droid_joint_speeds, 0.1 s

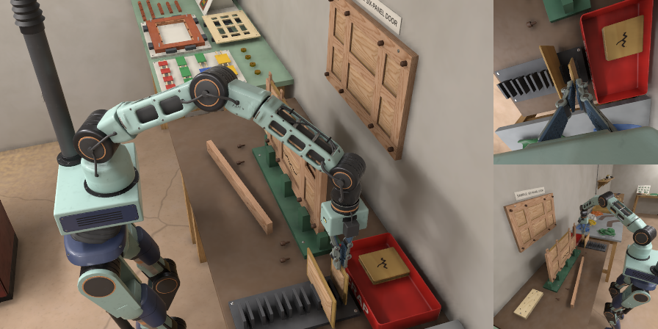R joints 22 58 -19 63 16 61 -134, 572 -346 934, 0 -3 -100, 100 6 0, 4. Torso joints 410. Base. Camera 199 -1180 1953, 14 77 -62, 98 -21 -5

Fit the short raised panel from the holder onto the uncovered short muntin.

[-0.07, -0.35, -0.02, 0.02, -0.11, 0.32, 0.09, 1.00, 0.000, 0.000, 0.000, 0.00]
